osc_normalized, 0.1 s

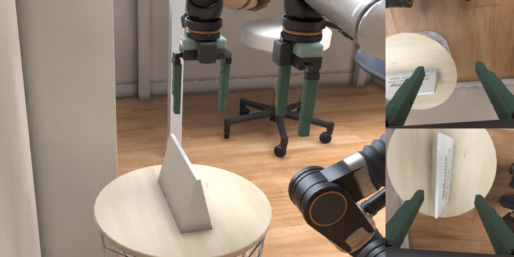R 459 -143 611, 1 0 -100, -100 0 -1, 80. L 346 31 646, 0 0 -100, 0 100 0, 80. Camera 734 778 981, -25 -88 -40, -96 26 3

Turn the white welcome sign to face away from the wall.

done
